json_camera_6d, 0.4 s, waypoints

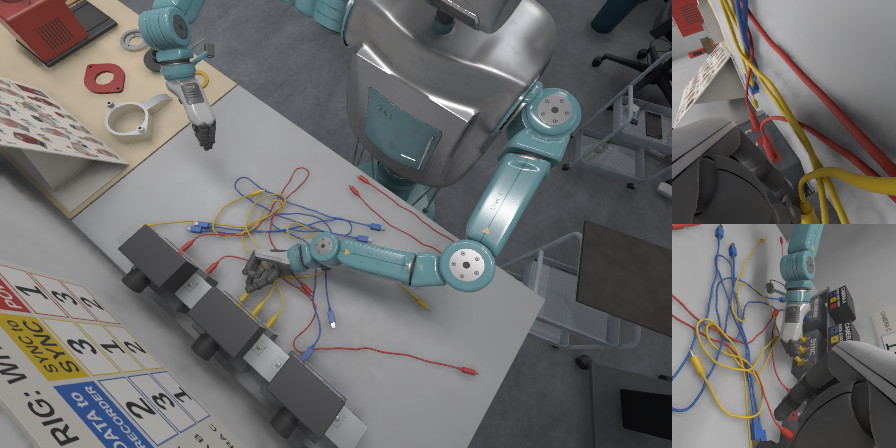R -310 -196 742, -29 51 81, 56 78 -28, 12, tips 15 28 124, 15 66 125, 6 44 74. L -207 150 761, -60 80 11, 75 60 -26, 0, tips 11 -42 122, 18 -48 124, 7 -45 63. Base. Camera 809, 4 -37 -93
{"right": {"position": [-0.310, -0.196, 0.742], "rotation": [0.775, -0.373, 0.511, 0.562, 0.777, -0.284], "gripper": 0.012, "thumb": [0.015, 0.028, 0.124], "index": [0.015, 0.066, 0.125], "middle": [0.006, 0.044, 0.074]}, "left": {"position": [-0.207, 0.150, 0.761], "rotation": [0.273, 0.073, 0.959, 0.755, 0.602, -0.261], "gripper": 0.000, "thumb": [0.011, -0.042, 0.122], "index": [0.018, -0.048, 0.124], "middle": [0.007, -0.045, 0.063]}, "base": [0.000, 0.000, 0.000]}

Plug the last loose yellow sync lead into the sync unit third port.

{"right": {"position": [-0.311, -0.195, 0.742], "rotation": [0.775, -0.374, 0.510, 0.562, 0.777, -0.284], "gripper": 0.012, "thumb": [0.015, 0.027, 0.124], "index": [0.015, 0.065, 0.125], "middle": [0.006, 0.043, 0.074]}, "left": {"position": [-0.211, 0.161, 0.756], "rotation": [0.292, 0.093, 0.952, 0.759, 0.583, -0.290], "gripper": 0.000, "thumb": [0.016, -0.044, 0.122], "index": [0.018, -0.046, 0.123], "middle": [0.007, -0.044, 0.068]}, "base": [0.000, 0.000, 0.000]}
